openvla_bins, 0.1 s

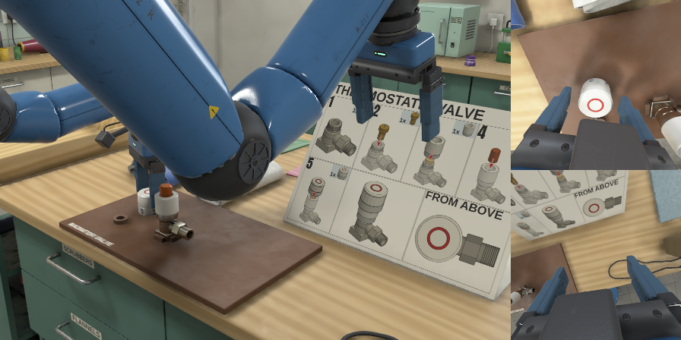R 192 -68 771, 18 83 53, 69 28 -67, 94. L -211 47 1135, -1 94 35, 48 31 -82, 75. Camera 503, 1 -93 -36

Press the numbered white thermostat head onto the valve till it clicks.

128 128 128 128 128 128 255 128 131 129 128 128 128 204
